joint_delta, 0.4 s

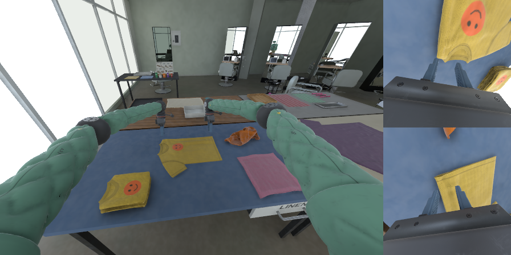R joints 88 22 -109 46 -70 93 -69, 986 -264 886, -35 -1 -94, -94 0 35, 40. L joints 84 13 -99 43 104 -96 -61, 985 114 886, -36 0 -93, -93 1 36, 40. Torso joints 701. Base. Head -7 33. Camera 159 -12 1479, 83 -10 -56, -12 -99 0

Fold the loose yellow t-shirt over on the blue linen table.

R553608482735461393615499 L528609498748454589639499 T498 B500500500
